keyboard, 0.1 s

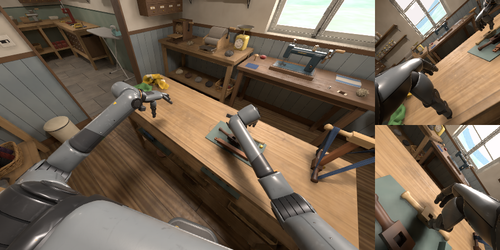R 343 549 479, 19 98 -3, 55 -8 83, 43, tips 17 17 124, 26 77 125, 6 77 124, -15 78 121. L -139 442 524, 16 97 18, -66 25 -71, 96, tips 17 13 122, 29 -106 123, 6 -107 125, -18 -107 121. Camera 631, 0 74 67, 100 0 0

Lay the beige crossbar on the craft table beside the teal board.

R> d2 f3 w1 i1 e2 j3
